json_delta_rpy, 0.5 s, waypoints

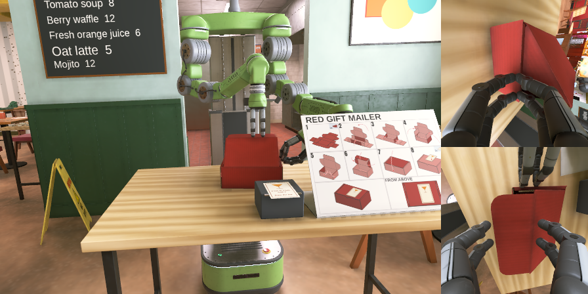R 419 29 179, 7 -1 -100, 98 -21 7, 79, tips 18 -48 147, 18 48 147, -18 47 147, -18 -47 147. L 486 118 83, -16 -76 -63, -14 -62 77, 0, tips 18 7 147, 18 -5 146, -18 -2 144, -18 11 148. Base. Camera 1498 -201 368, -97 7 -22, 8 100 -4

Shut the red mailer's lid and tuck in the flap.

{"right": {"position": {"x": 1.5, "y": 0.0, "z": 24.1}, "rotation": {"roll": 0.0, "pitch": 0.1, "yaw": 0.1}, "thumb": {"thumb_x": 0.0, "thumb_y": -0.3, "thumb_z": 0.0}, "index": {"index_x": 0.0, "index_y": 0.6, "index_z": 0.0}, "middle": {"middle_x": 0.0, "middle_y": 0.8, "middle_z": -0.3}, "ring": {"ring_x": 0.0, "ring_y": -0.5, "ring_z": 0.0}}, "left": {"position": {"x": -1.7, "y": -3.5, "z": -10.0}, "rotation": {"roll": 0.8, "pitch": 0.2, "yaw": 0.1}, "thumb": {"thumb_x": 0.1, "thumb_y": -7.8, "thumb_z": -3.0}, "index": {"index_x": 0.0, "index_y": 6.3, "index_z": -2.8}, "middle": {"middle_x": 0.0, "middle_y": 2.8, "middle_z": -1.2}, "ring": {"ring_x": 0.0, "ring_y": -15.6, "ring_z": -5.6}}}
